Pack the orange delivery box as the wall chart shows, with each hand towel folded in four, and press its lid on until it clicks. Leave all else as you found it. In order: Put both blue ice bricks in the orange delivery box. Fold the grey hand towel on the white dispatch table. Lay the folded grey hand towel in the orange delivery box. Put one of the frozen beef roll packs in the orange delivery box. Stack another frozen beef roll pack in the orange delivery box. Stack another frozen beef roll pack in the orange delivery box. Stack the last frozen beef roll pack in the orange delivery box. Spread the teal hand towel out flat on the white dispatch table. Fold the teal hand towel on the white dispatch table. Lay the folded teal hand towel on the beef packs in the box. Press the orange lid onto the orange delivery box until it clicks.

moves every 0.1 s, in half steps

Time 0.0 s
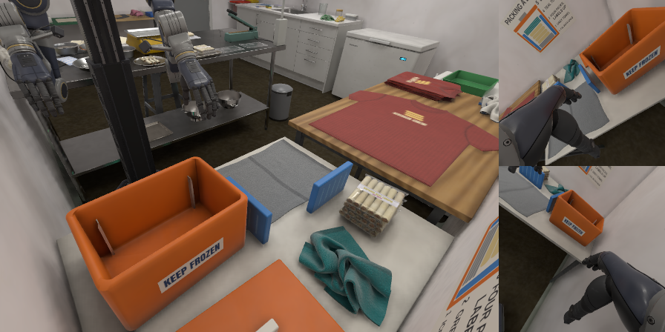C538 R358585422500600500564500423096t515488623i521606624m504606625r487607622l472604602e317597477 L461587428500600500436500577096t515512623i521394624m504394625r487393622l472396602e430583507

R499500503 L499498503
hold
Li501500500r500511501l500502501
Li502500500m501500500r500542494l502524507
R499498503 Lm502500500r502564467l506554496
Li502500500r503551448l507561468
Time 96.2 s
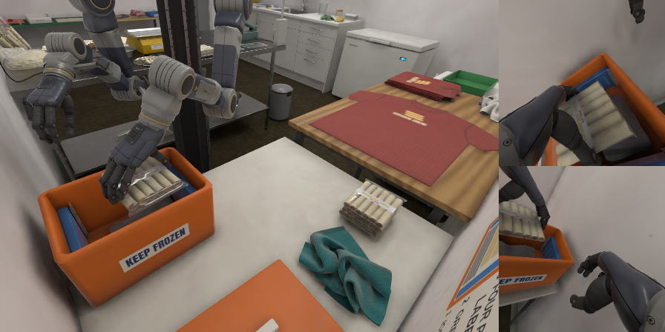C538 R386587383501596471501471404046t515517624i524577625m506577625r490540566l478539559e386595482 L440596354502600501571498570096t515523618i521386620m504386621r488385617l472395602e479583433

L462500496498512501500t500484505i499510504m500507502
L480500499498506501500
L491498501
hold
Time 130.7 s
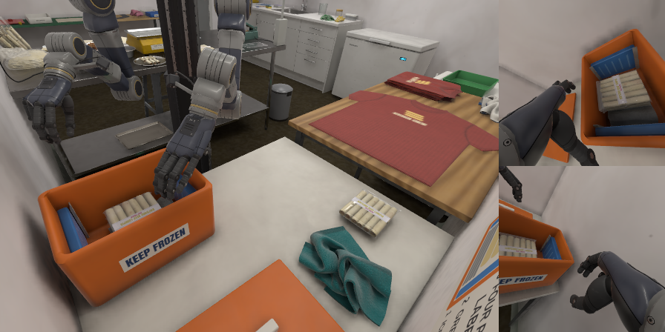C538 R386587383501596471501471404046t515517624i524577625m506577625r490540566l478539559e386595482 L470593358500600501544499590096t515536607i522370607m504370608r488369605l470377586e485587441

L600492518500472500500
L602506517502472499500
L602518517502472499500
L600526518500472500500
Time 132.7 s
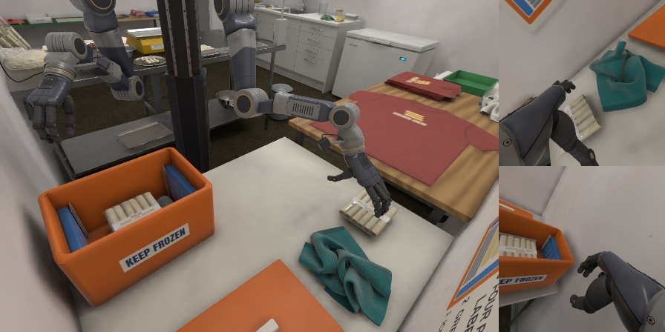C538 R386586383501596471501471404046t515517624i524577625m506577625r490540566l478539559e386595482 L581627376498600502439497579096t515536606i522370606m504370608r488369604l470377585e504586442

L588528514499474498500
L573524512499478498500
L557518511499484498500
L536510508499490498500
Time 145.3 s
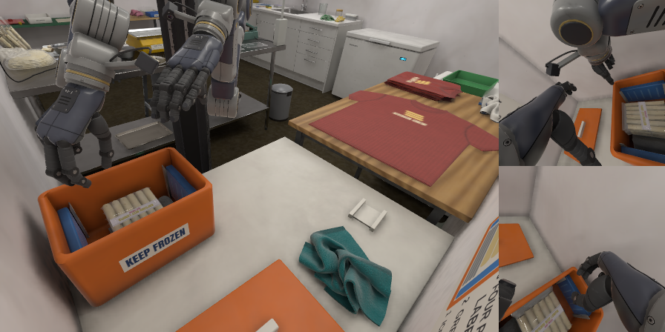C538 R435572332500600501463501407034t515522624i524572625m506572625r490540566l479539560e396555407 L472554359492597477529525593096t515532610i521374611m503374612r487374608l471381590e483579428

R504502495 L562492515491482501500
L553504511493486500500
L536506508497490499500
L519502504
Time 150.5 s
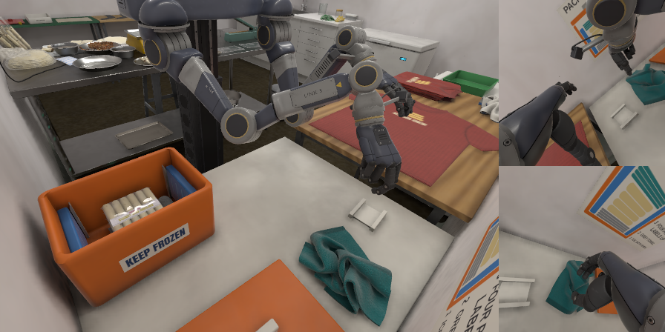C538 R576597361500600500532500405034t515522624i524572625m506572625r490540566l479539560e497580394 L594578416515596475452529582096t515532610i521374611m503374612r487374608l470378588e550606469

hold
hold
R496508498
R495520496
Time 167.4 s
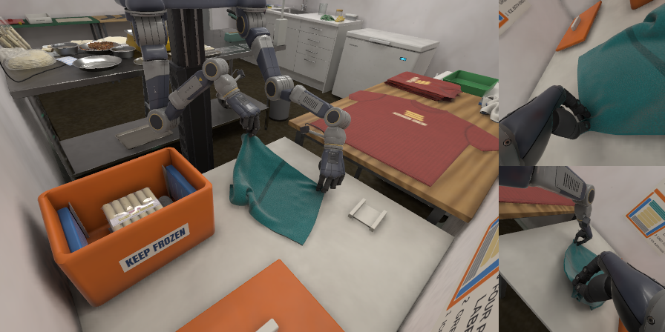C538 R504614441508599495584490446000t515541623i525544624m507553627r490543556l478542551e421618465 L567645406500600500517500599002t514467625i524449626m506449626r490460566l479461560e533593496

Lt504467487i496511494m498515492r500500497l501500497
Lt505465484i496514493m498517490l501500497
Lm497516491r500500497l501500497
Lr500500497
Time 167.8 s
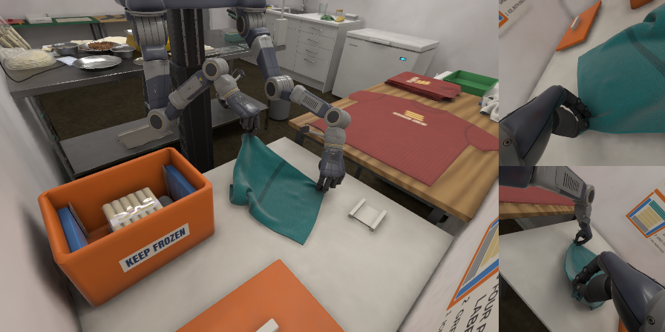C538 R505614441509599495584490446000t515541623i525544624m507553627r490543556l478542551e421618465 L567645407500600500517500599000t514464625i526451625m506450626r491460562l480461556e533593496

Lt505467485i495512494l500500498
Li494511495r500500497l500500498
Ll500500498
Lr500499497l500499498
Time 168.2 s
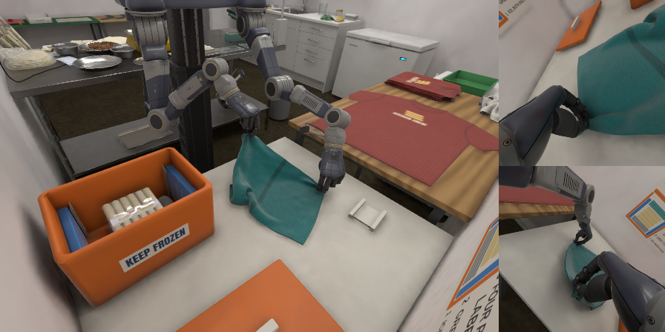C538 R505614441509599495584490446000t515541623i525544624m507553627r490543556l478542551e421618465 L567645406500600500517500599000t513464625i523450625m506450626r491460559l479461553e533593496

Li497513494l500499498
R500498500 L499502503r499499498
R502494492 L501492504500496500500r499499499l500499499
R504488481 L504476507499492498500i494509496m498516491r499499499
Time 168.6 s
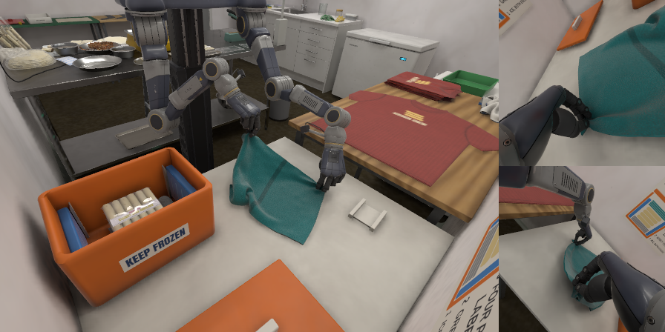C538 R505613440508599495584490446000t515541623i525544624m507553627r490543556l478542551e422617465 L568644407500600500515500599000t514464625i526453624m507450626r490459557l479459552e533593497

R509478463498500501500 L507450507498486497500r500499499l500499499
R513470451 L513428508497480495500r500499499
R515466442497500499500 L514418510497476495500i495511495r500498499
R516462437 L517414511497476495500
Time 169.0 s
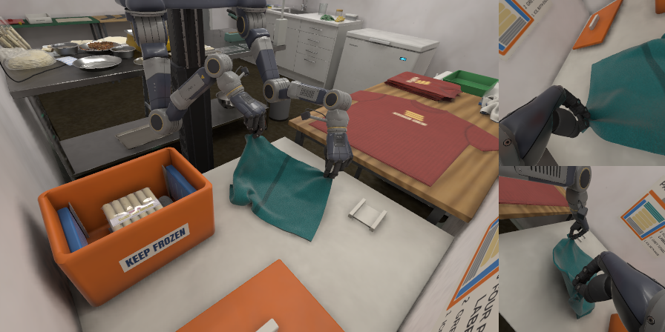C538 R508607428508599493584490446000t515541623i525544624m507553627r490543556l478542551e426613455 L571629408504600497499503600000t513464625i523451625m506450626r490457556l478459551e531596499

R519458430496500501500 L518416512498474494500
R522456424 L519420511498470494500i497512494
R522454421496500501500 L521422510499468491500
R523452418494500499500 L522424512499466491500
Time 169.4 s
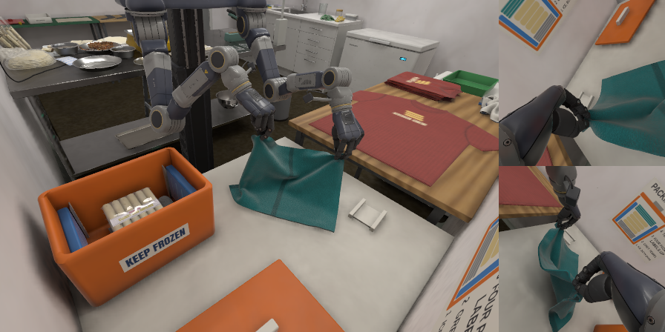C538 R513597411507599491584489447000t515541623i525544624m507553627r490543556l478542551e433604442 L576611411510599498476505597000t513464625i524451625m506450626r490457556l478459551e531595498

R524450415e522448445 L520424513499466491500
R522450416497500499500e521444448 L520424513499466491500
R522450416496502501500e523442454 L522424512499468491500
R523452418494502499500 L522426512499468491500
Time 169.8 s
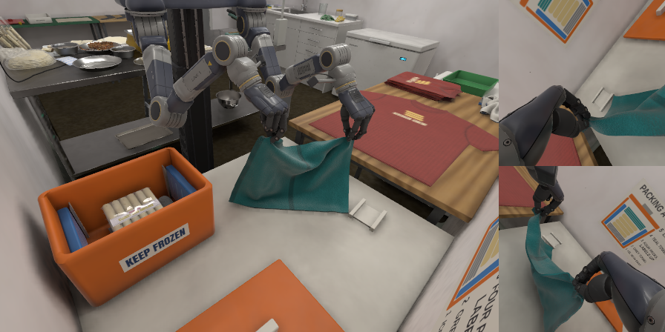C538 R519586391507599488584488447000t515541623i525544624m507553627r490543556l478542551e438592431 L581595413517599500453508588000t513464625i524452625m506450626r490457556l478459551e532591494

R525452417494500499500 L520426513499466491500
R523452418 L520426513499466491500
R521452419496500501500 L522428512499468491500
R521458422494500499500 L519434511499470491500
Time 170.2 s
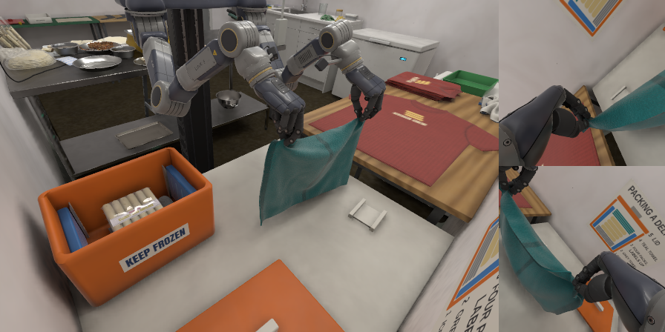C538 R524576373507599486584487447000t515541623i525544624m507553627r490543556l478542551e444577423 L586579415523597504433513573000t513464625i524452624m506449626r490457556l478459551e534582489

R517476439 L517458511500476493500
R510500457497502499500 L511484510501482494500
R501524483 L502516511501490497500
R489542502m498481490 L493538514
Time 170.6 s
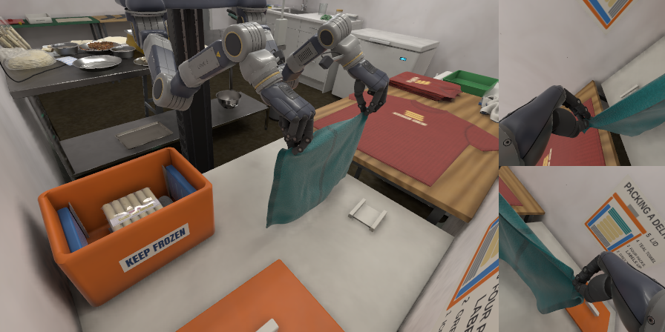C538 R527578365507599485584486447000t516542623i525545624m507553627r490543556l478542551e447571422 L588578417525597507425515565000t513464625i524452624m506449626r490457556l478459551e534580487

R479554519 L485552524
R470556531 L475554535
R461558540498500501500 L468556542
R457560544499500503500 L464558547503500501500
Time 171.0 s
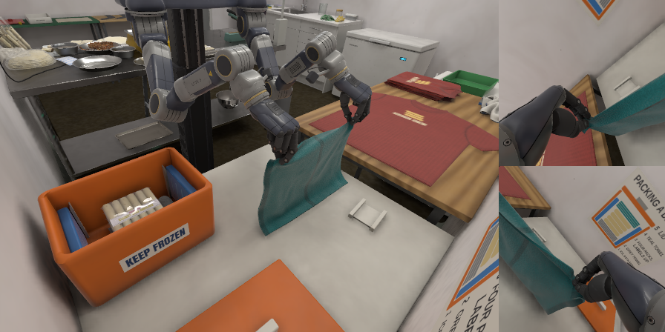C538 R521590372507599484584485447000t515542623i525545624m506553627r490543556l478542551e441584426 L582590424525596507426515565000t513464625i524452624m506449626r490457556l478459551e530592494

R455564548501500504500 L460562552505500504500
R453566552502502506500e457558533 L458566553
R453566552503502505500 L458566556503500505500
R451566553503500505500 L458566556506500506500
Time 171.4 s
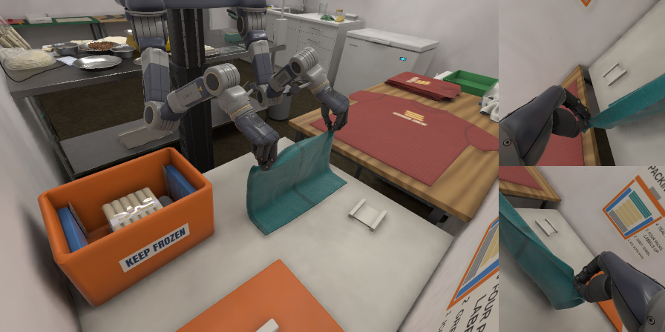C538 R511603383504599486584489447000t515542623i525545624m506553627r490543556l478542551e432597433 L573604435522597509425511565000t513464625i524452624m506449626r490457556l478459551e524604504

R452566555504500507500 L458566556506500506500
R452566555504500507500 L458566556505500504500
R451566553502502506500 L458566556505500504500
R451566553502502506500 L458566556505500504500
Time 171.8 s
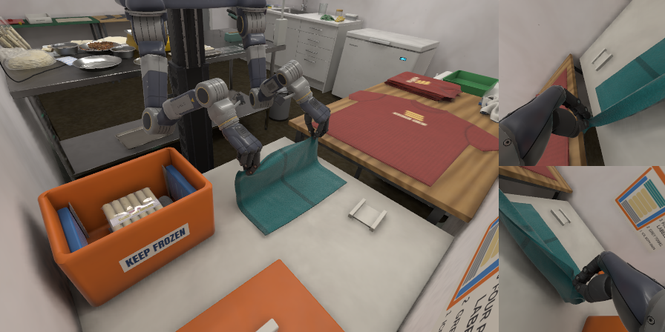C538 R502618394501599488584493447000t515542623i525545624m506553627r490543556l478542551e424608445 L563618446520597512425507565000t513464625i524452624m506449626r490457556l478459551e516613517

R452566555504500507500 L456566557503500505500
R452566555504500507500 L458566556505500504500
R453564552 L458564556506500506500
R455562551502500506500 L458564553
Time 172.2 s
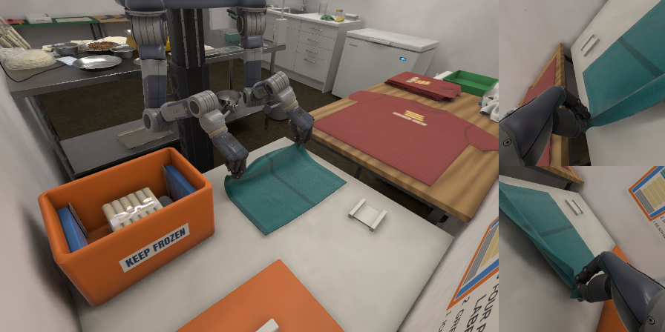C538 R492632405498600491585497447000t515542623i525545624m506553627r490543556l478542551e417617462 L553632458516598515424502565000t513464625i524452624m506449626r490457556l478459551e509619532

R458554549 L461556549502500503500
R462544544502502503500 L466546546504500502500
R465534537 L471534540
R471524529 L476526532
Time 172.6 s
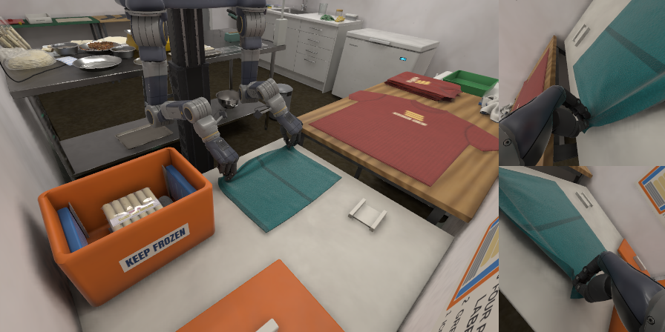C538 R485641414496600492584499446000t515542623i525545624m506553627r490543556l478542551e414620479 L546641466515598516424501565000t513464625i524452624m506449626r490457556l478459551e503620545

R478514521 L483518525501500502500
R485508514 L490510518
R491504508 L495506510
hold
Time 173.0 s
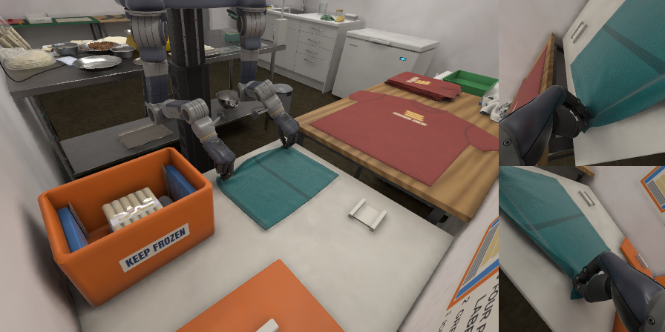C538 R483643417495600492584500446000t515542623i525545624m506553627r490543556l478542551e413620485 L544643469514598516424500565000t513464625i524452624m506449626r490457556l478459551e501620549

hold
R496498501498500501500
hold
hold
R497496502t503526488 Li496510495
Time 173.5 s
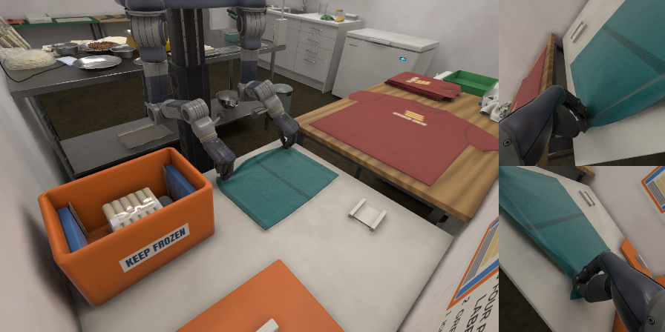C538 R483643416495600492585500447000t515542623i525545624m506553627r490543556l478542551e413620485 L544643469514598517424500565000t513464625i524452624m506449626r490457556l478459551e501620549

R497494502t502515493i497498499m500491493r500499502l500500501 L501498504t504479491i498502498m499506495r500501502l500501501
R497492502t500492500i500515502m501509497r500499504l501497503 L501496504t503502498i501483502m500487499r500501504l501502505
R496490501t500496501i501514503m500501498r500497507l501498507 L502492503t502499499i501491501m500495499r500504507l501503506
R496484501500502500500t499486502i499515500m499508499r500498508 L501488502t501510501i500487500m501488500r500502508l501501507
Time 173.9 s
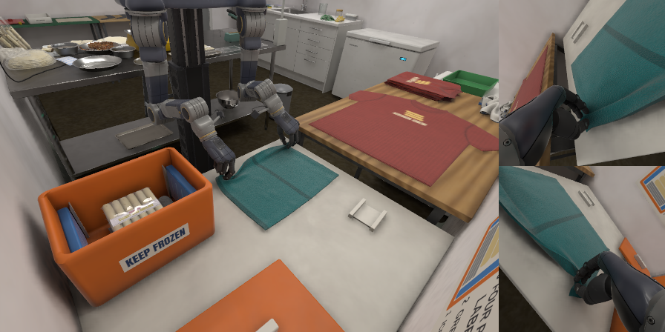C538 R482642416495600492584500446005t516538624i525556626m507560626r490540561l479539556e413620484 L544642469514598517424500565007t515463623i524440626m506442625r490460561l479461556e501620549

R500478500t499478501i499517499m499515499l500500504 L502482499498502501500t500518501i499485499m501484500l500500504
R507472493502506499500t499475500i498523498m499521498r500500502l500500502 L506476494497504502500t500519501i500485500m500483501l500500503
R514468481502510496500t500486500i497524498m500519498r500500501 L513474487495504503500i500489500m500489500l500500501
R525470465504514495500t500496500i497519498m500513498l500500501 L524476475492506505500r500500501
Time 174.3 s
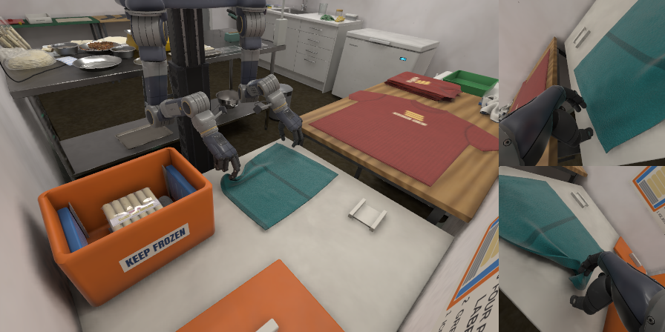C538 R485636413496600493581499442051t515515624i522580624m505583624r490540565l479539559e414620478 L547637466513598513426501567042t515482625i524425625m506425625r490460566l479461559e502620546

R535476451504518495500 L534478464489508509500
R539486443504522495500m501500500 L541484457488510510500
R541496442506522494500i500501501m501495501e516482430 L544490454486510511500
R537502450505518492500i500499501m501492501 L539496458488510510500
